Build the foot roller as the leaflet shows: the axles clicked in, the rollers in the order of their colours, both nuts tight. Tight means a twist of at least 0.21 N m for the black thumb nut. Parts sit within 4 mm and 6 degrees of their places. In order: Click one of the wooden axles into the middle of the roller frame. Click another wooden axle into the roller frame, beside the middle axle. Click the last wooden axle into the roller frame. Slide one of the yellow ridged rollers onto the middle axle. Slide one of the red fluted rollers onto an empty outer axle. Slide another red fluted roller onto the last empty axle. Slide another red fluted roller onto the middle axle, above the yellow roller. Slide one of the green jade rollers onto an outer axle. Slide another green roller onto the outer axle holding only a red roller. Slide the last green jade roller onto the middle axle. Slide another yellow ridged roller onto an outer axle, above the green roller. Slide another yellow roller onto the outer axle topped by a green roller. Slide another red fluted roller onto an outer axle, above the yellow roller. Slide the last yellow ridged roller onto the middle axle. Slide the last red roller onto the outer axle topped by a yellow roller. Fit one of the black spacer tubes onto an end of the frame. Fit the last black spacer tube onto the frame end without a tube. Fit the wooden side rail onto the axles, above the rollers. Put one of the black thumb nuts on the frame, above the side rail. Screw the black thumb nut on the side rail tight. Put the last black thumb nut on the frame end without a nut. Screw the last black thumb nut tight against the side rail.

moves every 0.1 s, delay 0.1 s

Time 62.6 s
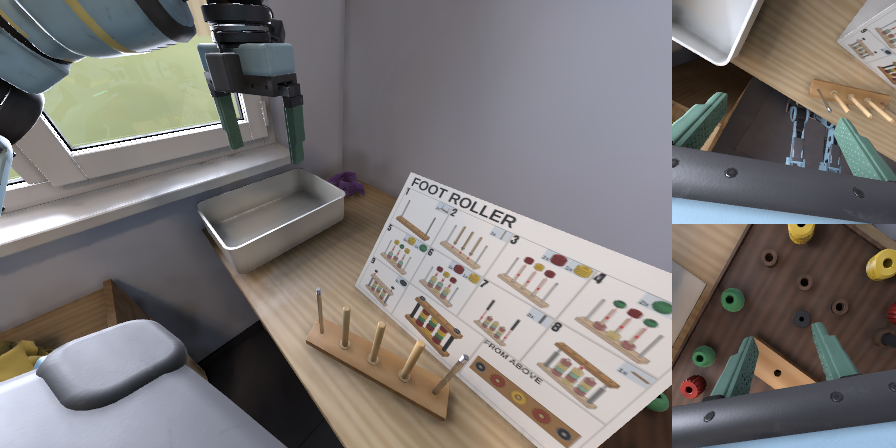C538 R659584259502594534600501491056e633534166 L476529331500600500588500453110e408505310 E528539

R560519522504536498500
R558520523504535497500e503498541
R552522523503531497500e501500545
R544523521503526497500e498505544
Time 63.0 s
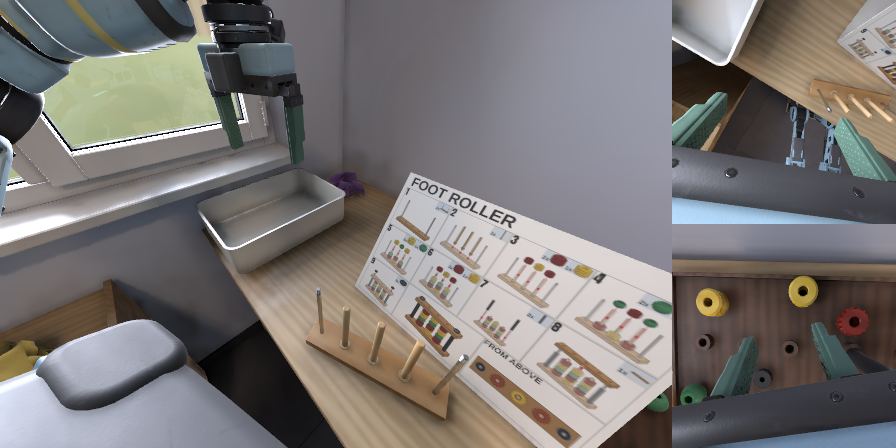C538 R685593267522592532581501441056e635534180 L476529331500600500588500453110e408505310 E528539

R528521515502517498500
R514517509501508498500
R505509505
R501502502500500499500
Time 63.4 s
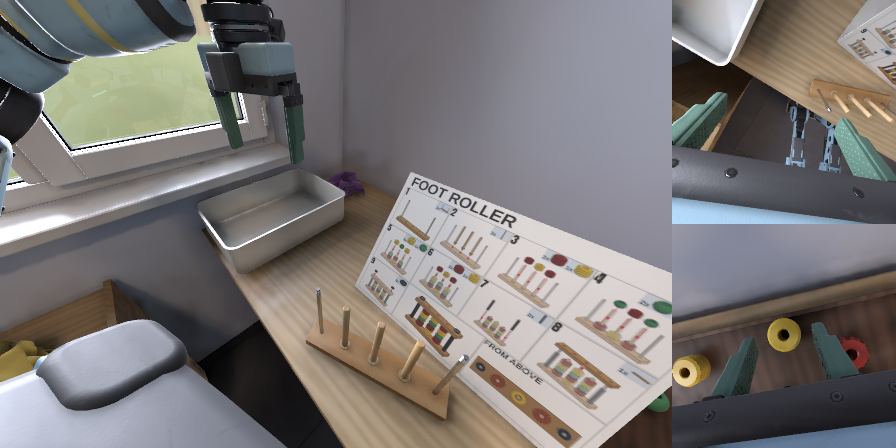C538 R695601272531591528567500425056e634536194 L476529331500600500588500453110e408505309 E528539

hold
hold
hold
hold
R500508502
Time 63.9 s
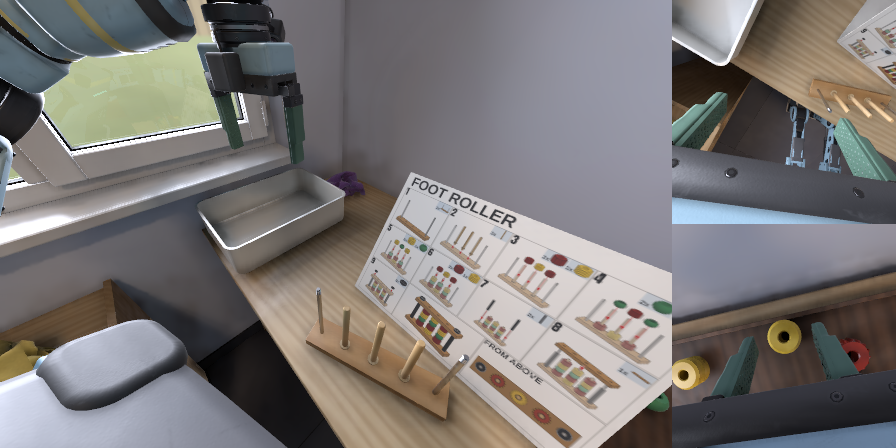C538 R695601272531591528567500425056e634537195 L476529331500600500588500453110e408505310 E528539

R500516503
R500522502
R500522501
R500516500
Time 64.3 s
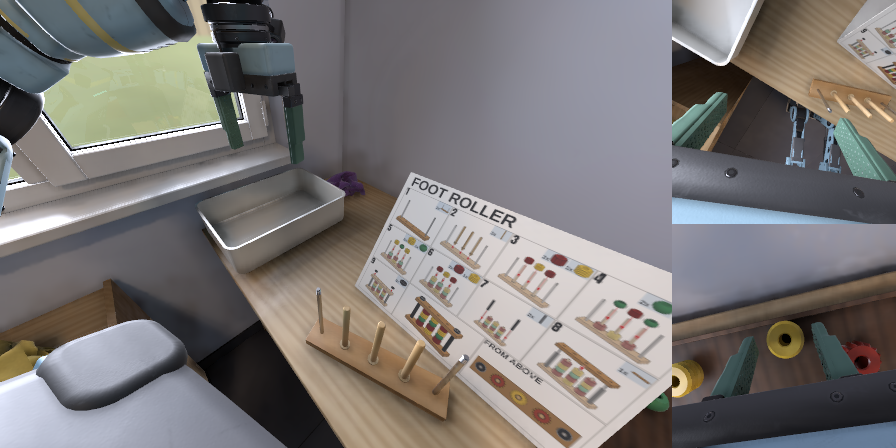C538 R695607273531591528567500426056e634539196 L476529331500600500588500453110e408505310 E528539

R500509500500501500477
hold
R500501500500500500500
R500500500
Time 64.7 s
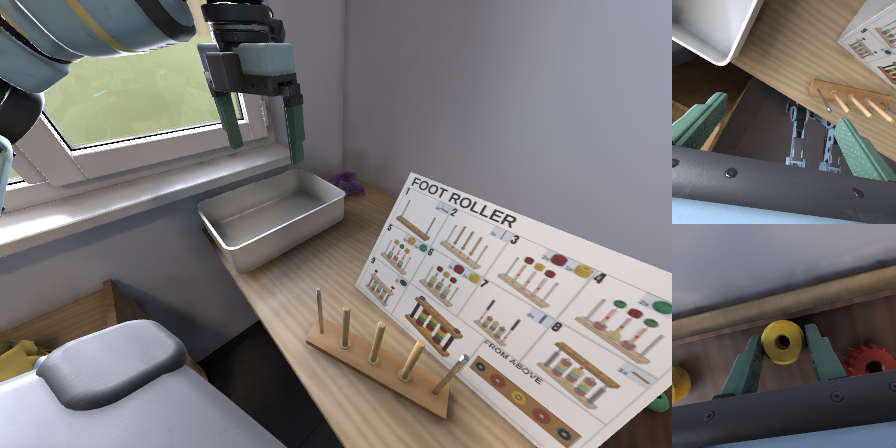C538 R695612273531591528566500425039e634542198 L476529331500600500588500453110e408505310 E528539

hold
R500500500500500500493
R500500500500500500504
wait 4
R500492500
R500481500
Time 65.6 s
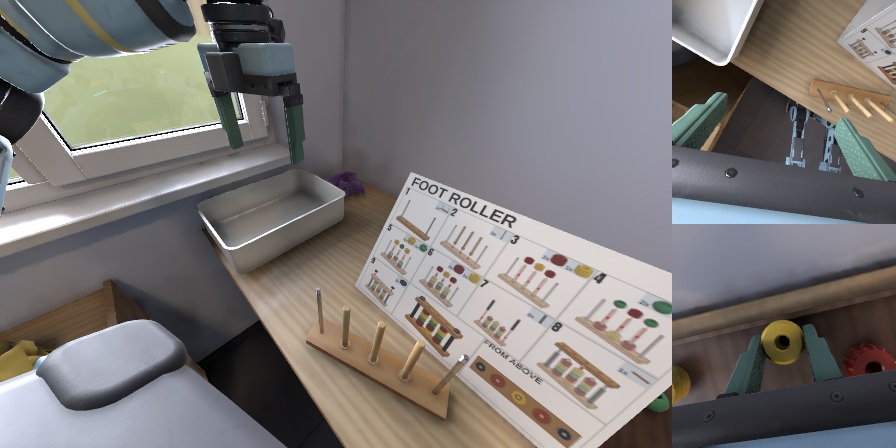C538 R695611273531591528566500425039e634542198 L476529331500600500588500453110e408505310 E528539

R500464500
R500452500
R498449499
R494453497500499500500e499479490
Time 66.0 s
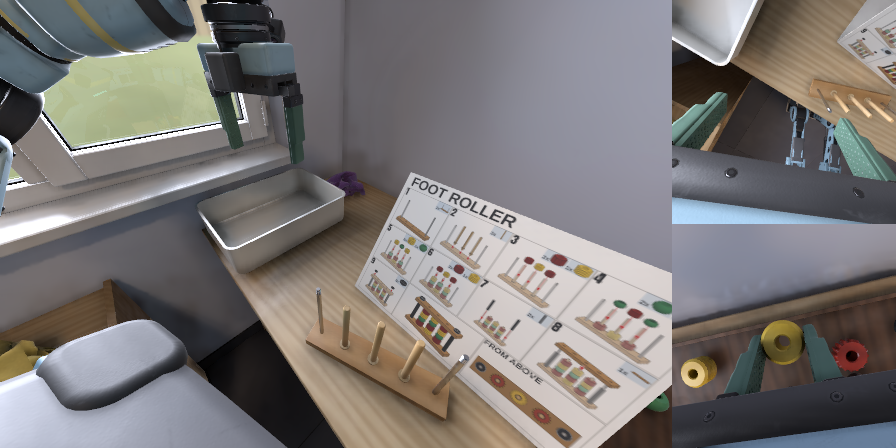C538 R695595273532591528566500425039e634536195 L476529331500600500588500453110e408505310 E528539

R480462492
R465469486500498500500
R452476481500497500500
R442481479500496501500
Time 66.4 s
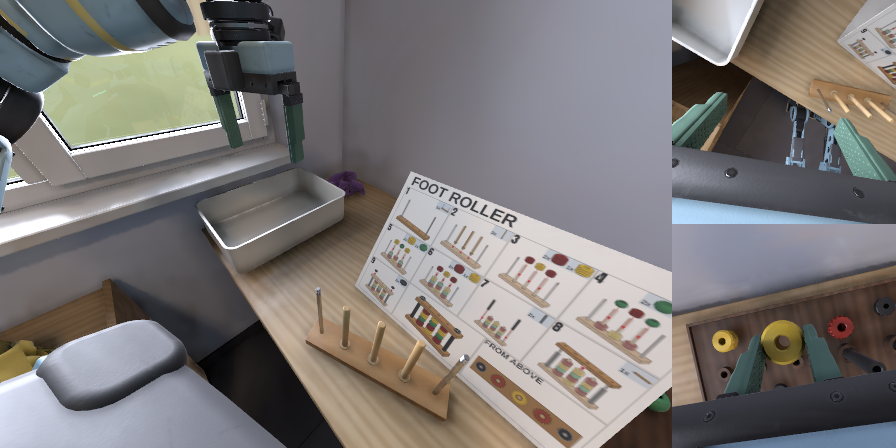C538 R685578269532590529568500427039e634528185 L476529331500600500588500453110e408505309 E528539

R437486480499496501500
R436489482499496501500
R436492485499496501500
R435493487500496501500e498508484
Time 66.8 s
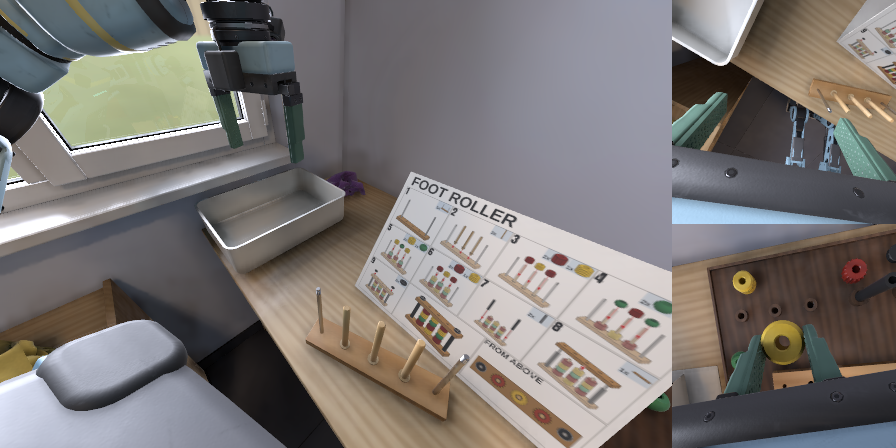C538 R658572261530590531572500430039e633530168 L476529331500600500588500453110e408505310 E528539

R433494489499496501500e499505492
R433496492499496501500
R433497496499496501500
R432498499499496501500
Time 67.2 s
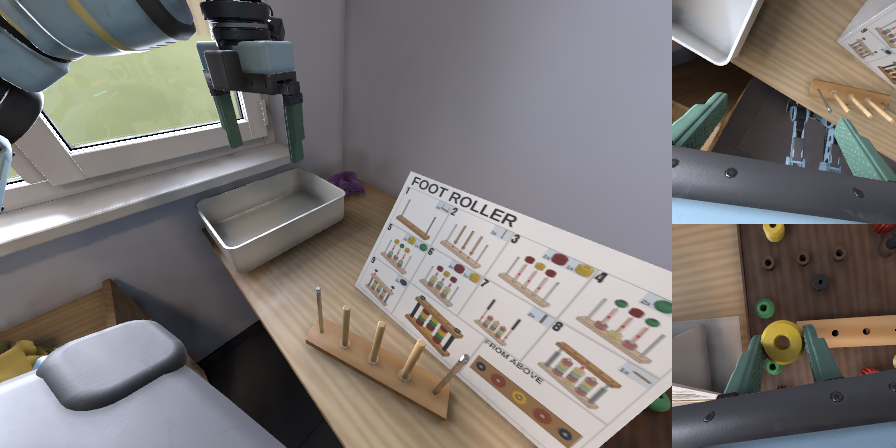C538 R630569257528590532576500435039e633531164 L476529331500600500588500453110e408505310 E528539

R433499501499496501500
R434499504500496501500e500478537
R433499508500496501500e498474548
R434499511499495500500e493470558
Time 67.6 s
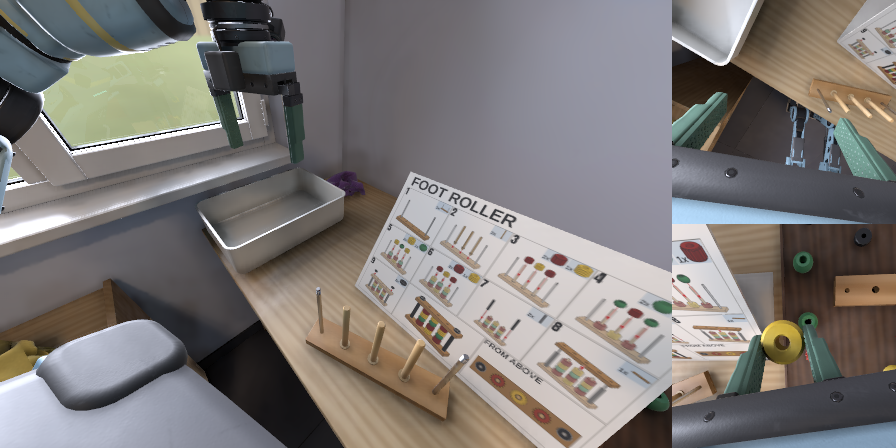C538 R601569258526590534579500439039e633525175 L476529331500600500588500453110e408505310 E528539

R435501514499495501500e486472565
R436500517500496501500e478473569
R436501520500496501500e470475571
R437501523499496501500e463478569
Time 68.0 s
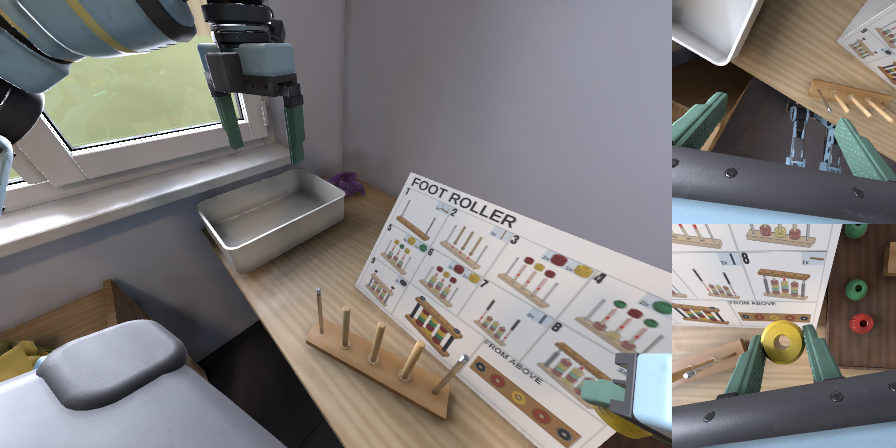C538 R573568265524590535583500444039e628513202 L476529331500600500588500453110e408505310 E528539

R438500526499496501500e457483565
R440500528500496500500e454488558
R441500530500496501500e451493552
R443501532500496501500e451495544
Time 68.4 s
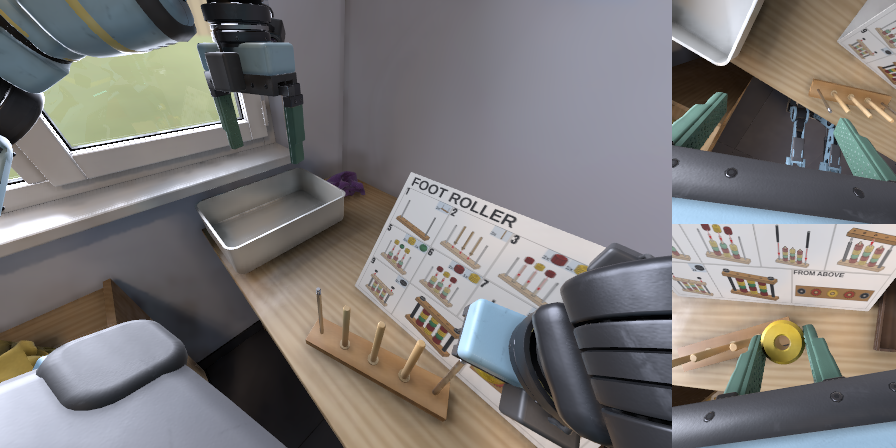C538 R546568276522591536586499449039e609505231 L476529331500600500588500453110e408505309 E528539

R448502533501496501500
R454503530501497500500
R468504522501498500500
R482505513501498501500
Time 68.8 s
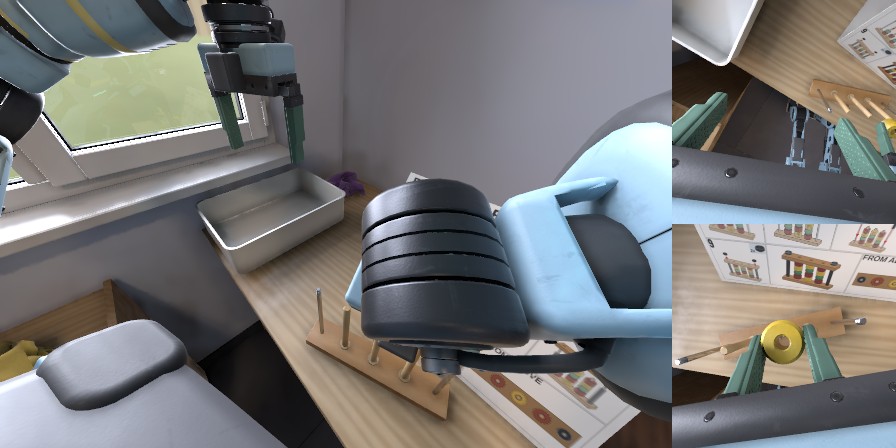C538 R524570289520591537588499453039e589504247 L476529331500600500588500453110e408505309 E528539

R493503506
hold
hold
hold
R499507499499500499500
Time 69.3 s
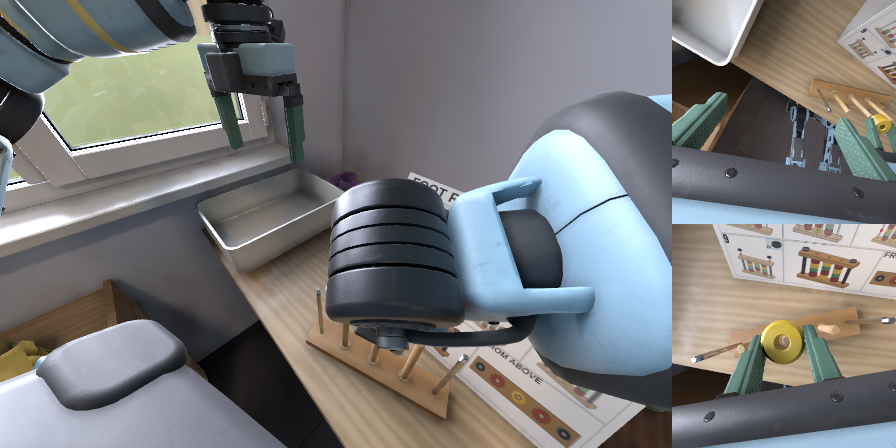C538 R521571291519591538589501454039e584506251 L476529331500600500588500453110e408505310 E528539

R499513499
R499515499
R499515499
R500517500
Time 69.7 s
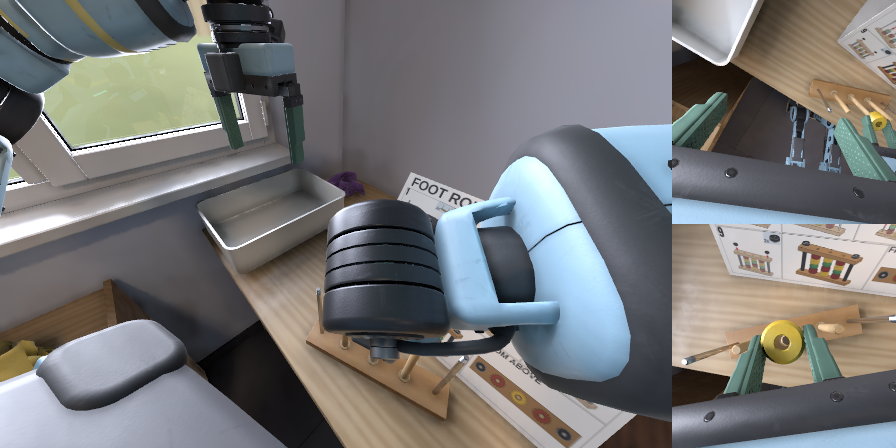C538 R521575291520591537589499454039e583508252 L476529331500600500588500453110e408505310 E528539

R500521500
R500528500e497511506
R500534500
R500537500
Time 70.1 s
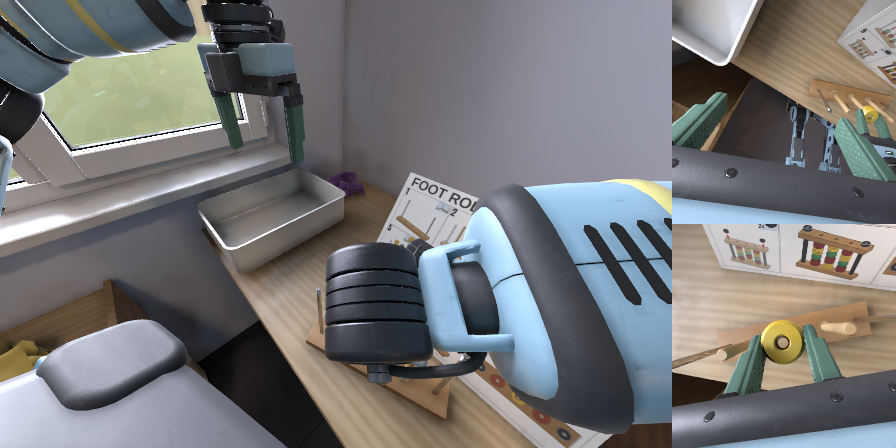C538 R521585291520591537589499454039e582512254 L476529331500600500588500453110e408505310 E528539

R500537499
R500537500500500501500
R500536500
R500525500e494514505
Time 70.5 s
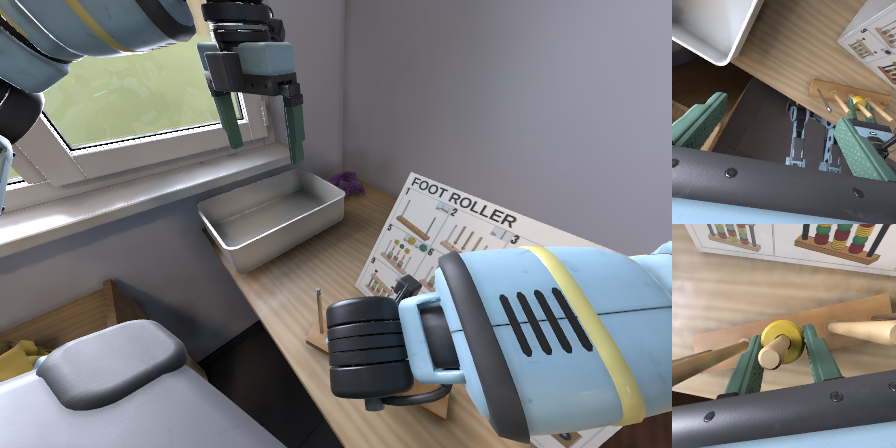C538 R521601291520591537589500454039e581522258 L476529331500600500588500453110e408505310 E528539

R499512500
R500504500
hold
hold
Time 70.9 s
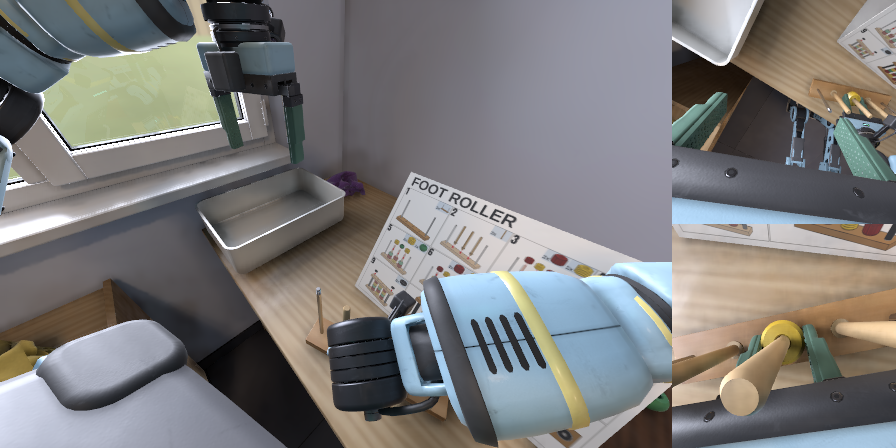C538 R521608291519591537589500454039e580525259 L476529331500600500588500453110e408505310 E528539

R500500500500500500510
R500500500500500500507
hold
hold
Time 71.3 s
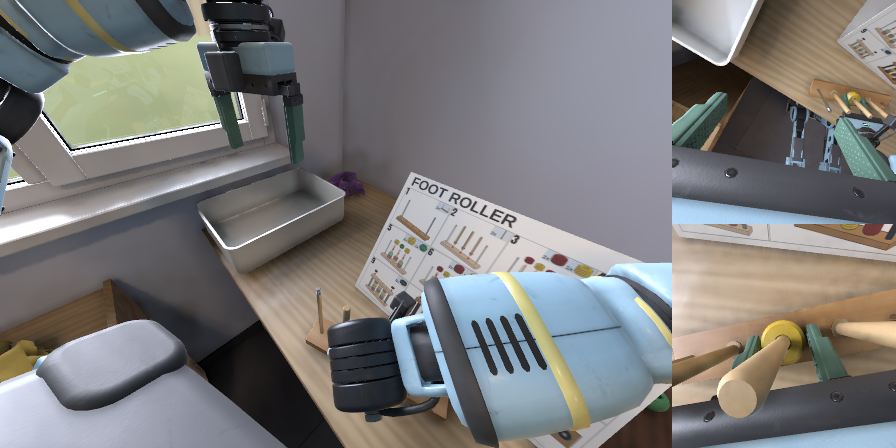C538 R521608291519591537589500454046e580525259 L476529331500600500588500453110e408505310 E528539

R500499500
R500492500
R500481500
R500465500
R501451500e505470489
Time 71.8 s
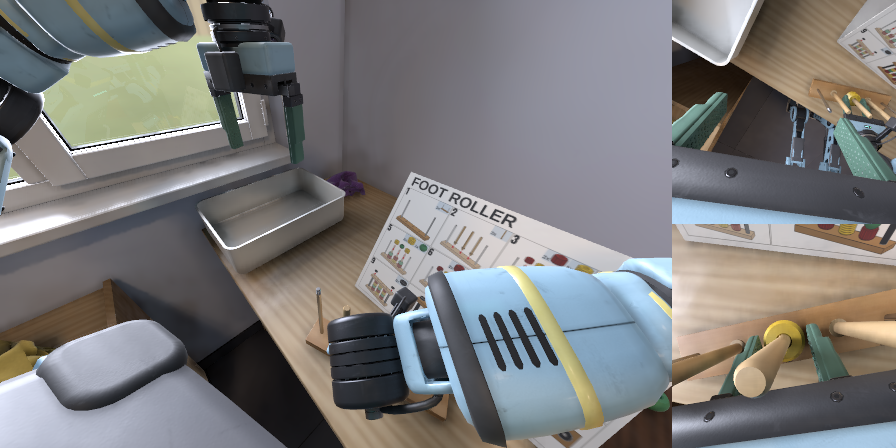C538 R521604291519591537589500454046e580523259 L476529331500600500588500453110e408505309 E528539

R502444499500499499500e507466486
R505442497500496499500e512468482
R514451492500489500500e526476476
R524463487500481500500e541485469
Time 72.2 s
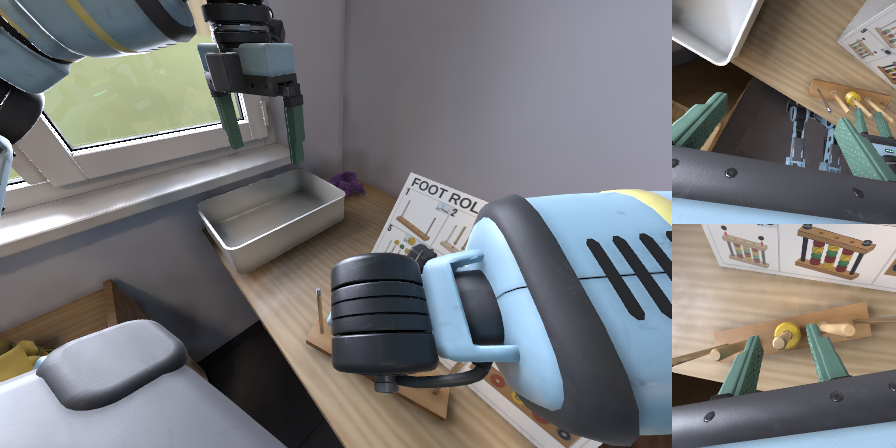C538 R522581290519591538590500456046e584510253 L476529331500600500588500453110e408505310 E528539

R535476480500471500500e556497459
R543486475500464500510e567510447
R544496473500464501500e566521440
R542502474500465501500
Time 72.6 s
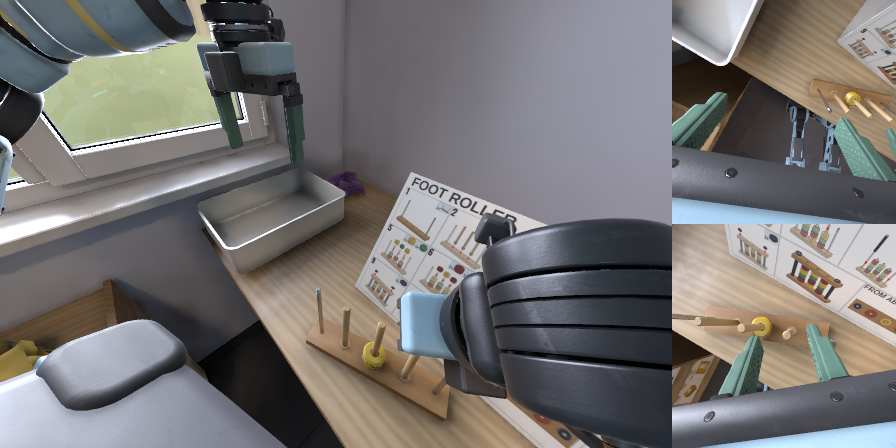C538 R536569282503591542600499495050e607508235 L476529331501600500588500453110e408505310 E528539

R540504475500466500500
R538506476500468500500
R537507477500469500500
R536508477500470500500e518523443
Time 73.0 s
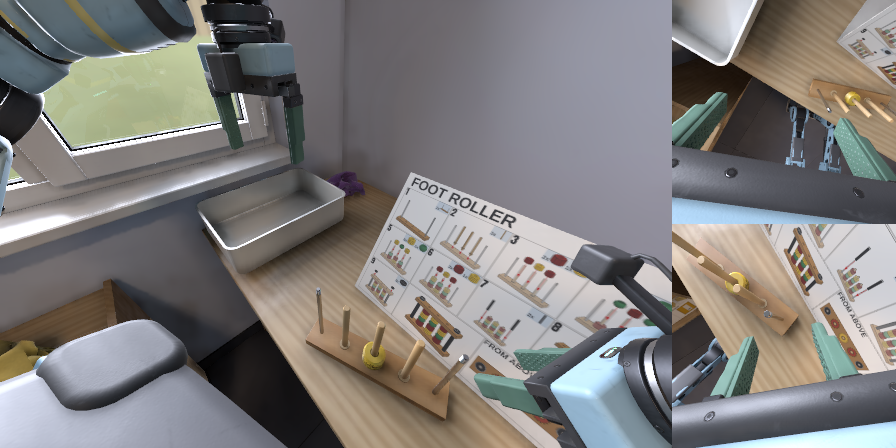C538 R554571271481591538590500544056e629521207 L476529331501600500588500453110e408505310 E528539

R535508478500470500500e512524450
R537509478501469500500e508531457
R539510476501468499500e504533462 Le501499500
R542512474500467499500e501528467
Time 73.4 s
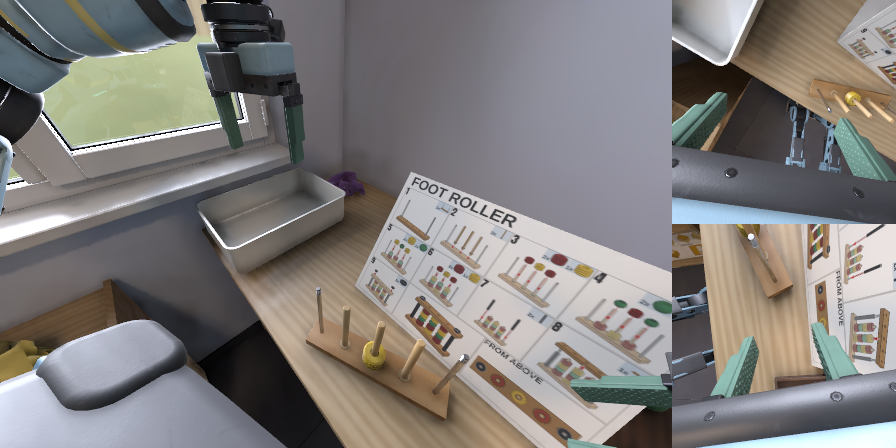C538 R570574261466590526562500579056e635533185 L476529331500600500588500453110e408505310 E528539

R545515472500465499500e499527472
R548518471500463499500e498522477
R547524471500464499500e497515484
R542529474500467499500
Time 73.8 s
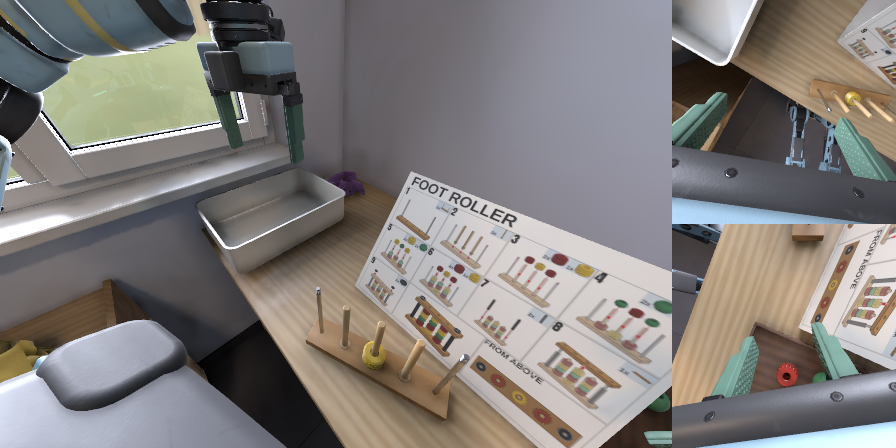C538 R590580249458590507515500599056e635544172 L476529331500600500588500453110e408505309 E528539

R529534483500477499500
R514536492499489500500
R505530498499496499500
R501523500500499499500
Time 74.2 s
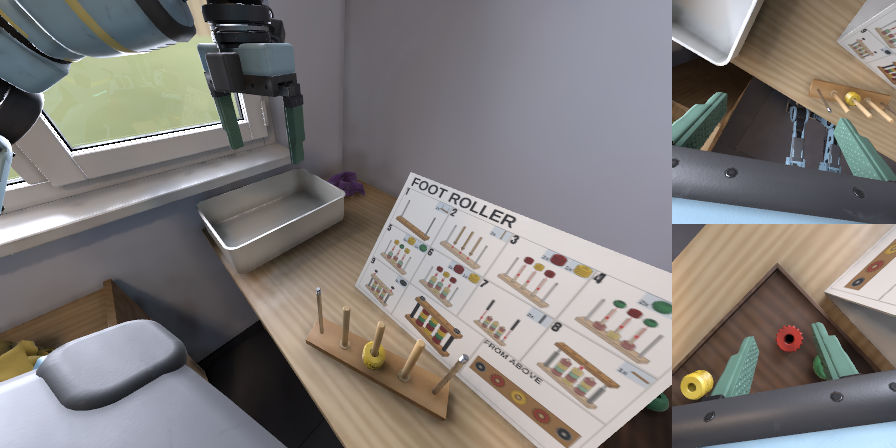C538 R602595240458590492481500598056e634548168 L476529331500600500588500453110e408505310 E528539

R500512501
R500504500
R500501500
hold
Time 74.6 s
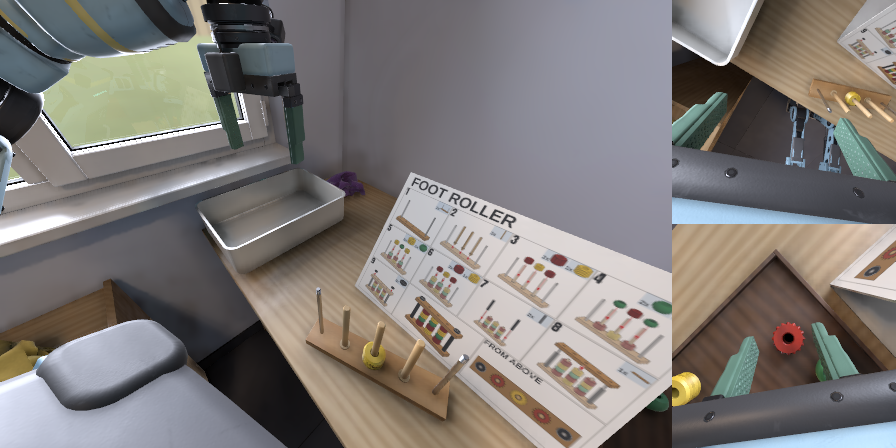C538 R603601240458591492480500598056e634550168 L476529331500600500588500453110e408505310 E528539

hold
R500507501
R500516502
R501522502
R501523501
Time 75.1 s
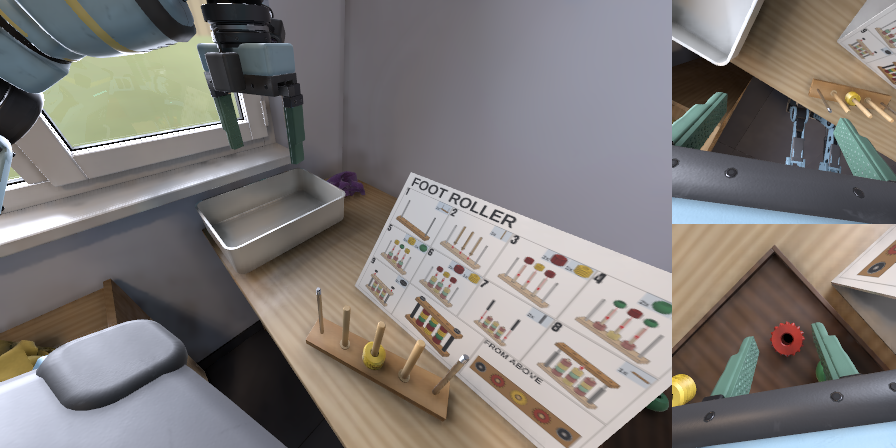C538 R603604241459591491480500598056e634551168 L476529331500600500588500453110e408505310 E528539

R500518500
R500510500500500500477
R500504500
hold
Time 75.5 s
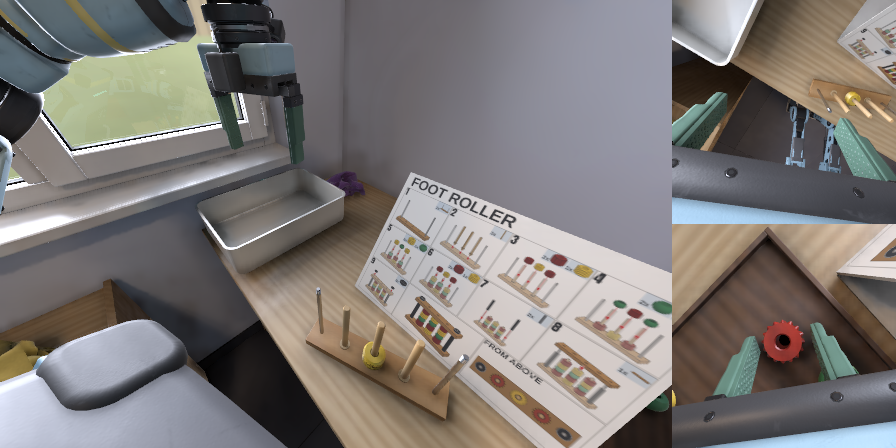C538 R603612241458591491480500598046e633553169 L476529331500600500588500453110e408505310 E528539

hold
hold
hold
R500493500
R498483500
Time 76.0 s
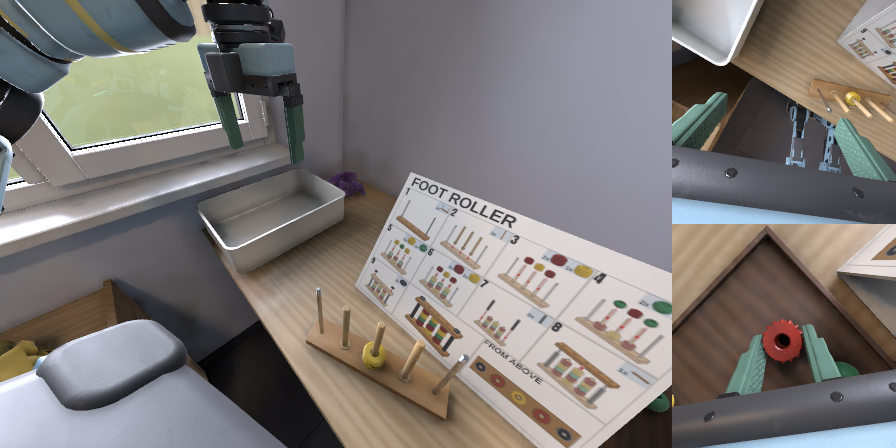C538 R603612241458591491480500598038e633553169 L476529331500600500588500453110e408505310 E528539

R491468501500498500500
R482458502500495500500e503489507
R468458506500492500500
R454462509500490500500
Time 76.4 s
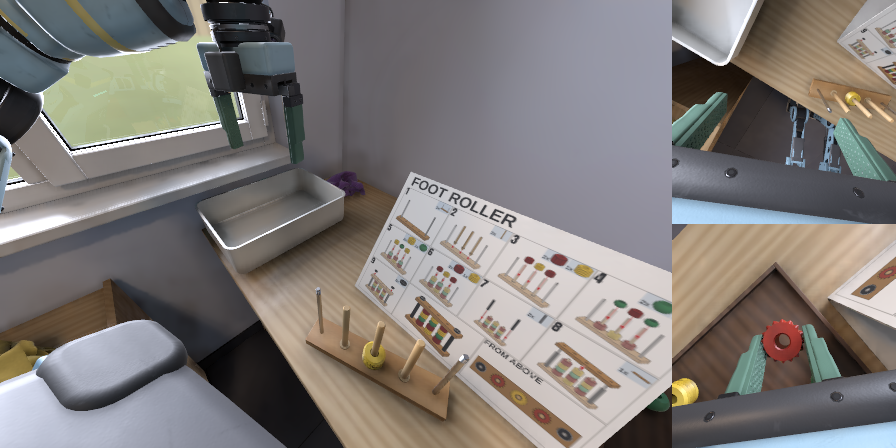C538 R597597242459591490476500597038e634550170 L476529331500600500588500453110e408504309 E528539

R447470512499488500500
R444476515499487501500
R442482519500486501500e493501565
R442485522500485500500e487499570
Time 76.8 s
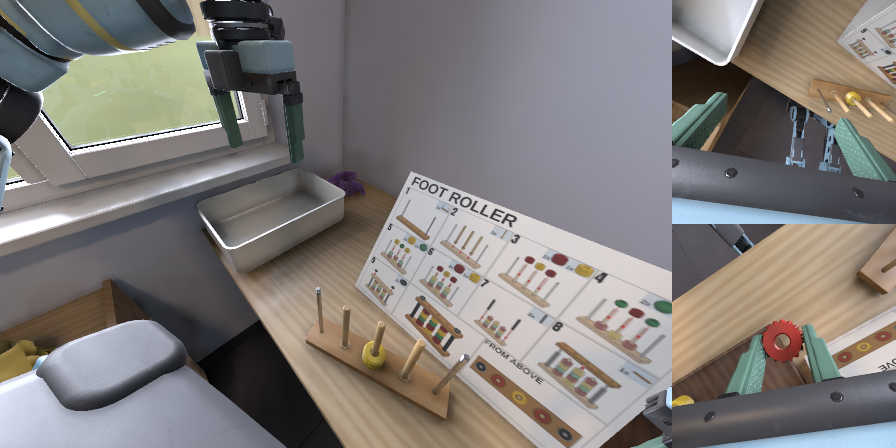C538 R574584248462591482458500591038e634550189 L476529331500600500588500453110e408504309 E528539

R444487525500486500500e479498572
R444488528500486501500e471497571
R446488531500486501500e464495568
R447488534501486501500e458492564
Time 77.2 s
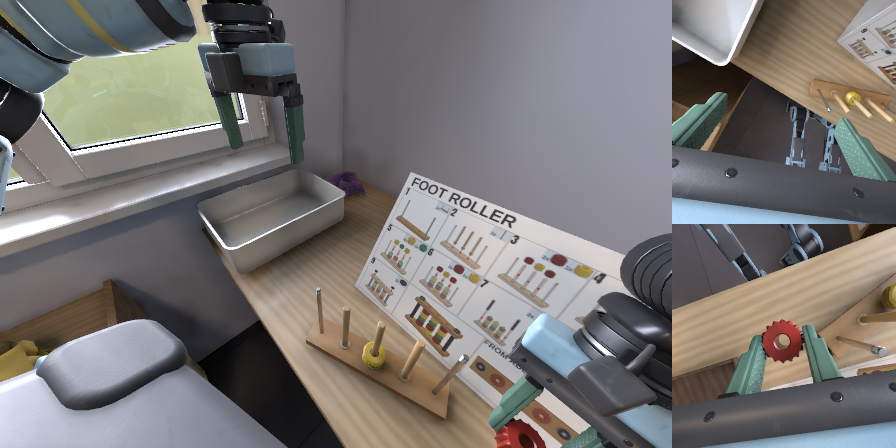C538 R549579259467590474439501579038e625550221 L476529331500600500588500453110e408505310 E528539

R449489537501486500500
R451488540501486500500
R453488543500486501500e443482547
R455490545500486501500e442474539
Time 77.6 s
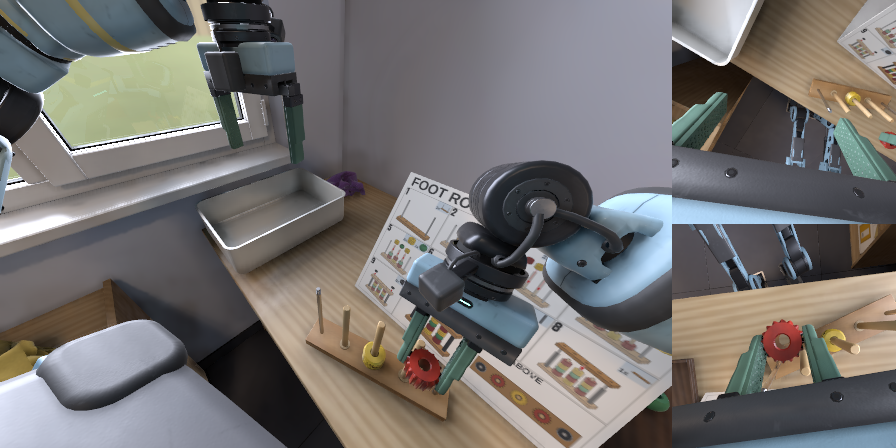C538 R527574275473590467424501564038e605545247 L476529331500600500588500453110e408505309 E528539

R460492544501487500500e442475531
R465494541502488500500e446475522
R476497531501492501500e457482515
R486500521501495501500
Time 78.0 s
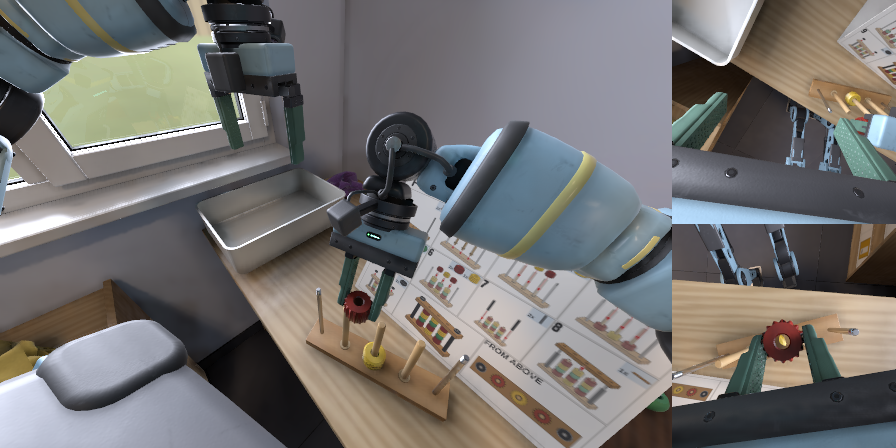C538 R510570293480590462413501549038e580535261 L476529331500600500588500453110e408504309 E528539

R495501510
hold
R501500501
hold
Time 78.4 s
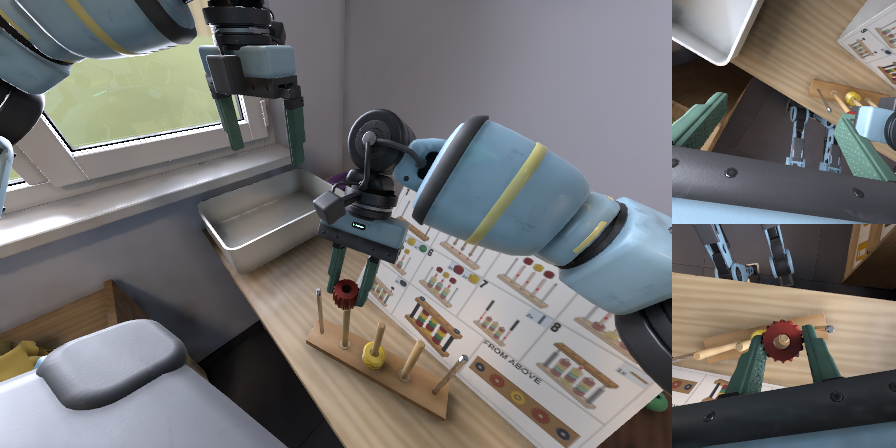C538 R507571297480590462411500546038e572534263 L476530331500600500588500453110e408505310 E528539

R501501500
R501507499
R502514499500500499500
R502516499
R501515499
